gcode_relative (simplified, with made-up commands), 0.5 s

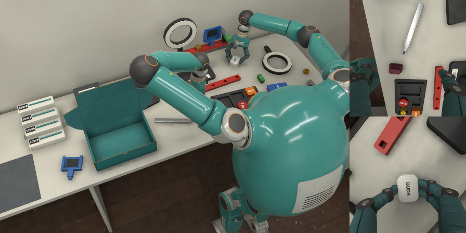R 583 -140 30, -11 14 -98, 77 64 0, 37, tips 0 -27 145, 12 27 146, -12 27 146. L 344 197 135, 1 0 -100, 99 -11 1, 126, tips 0 75 145, 12 -74 147, -12 -74 146. Base. Camera -480 643 1307, 54 -23 -81, -39 -92 0

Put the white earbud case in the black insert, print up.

T1 G91 G1 X-39.2 Y-3.3 Z48.9 A-0.8 B1.4 C-6.4 S22.1
T1 M100 (thumb) 0.0 1.8 -0.8
T1 M100 (index) 0.0 -1.7 -0.6
T1 M100 (middle) 0.0 -1.7 -0.5
